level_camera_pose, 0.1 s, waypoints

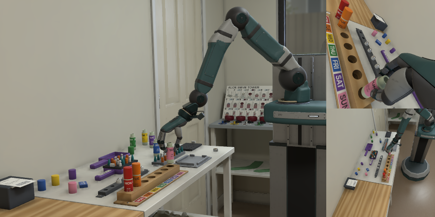R 14 383 1744, -6 100 -1, -99 -6 -16, 22, tips 14 29 124, 20 66 125, 4 65 125. Base. Camera 487, 0 12 99, 100 4 0
R504596686494600499401494484022t500500500i500500500m500500500 B500500500

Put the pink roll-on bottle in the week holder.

R503600686493600499401493484008t503526490i500483494m501492497
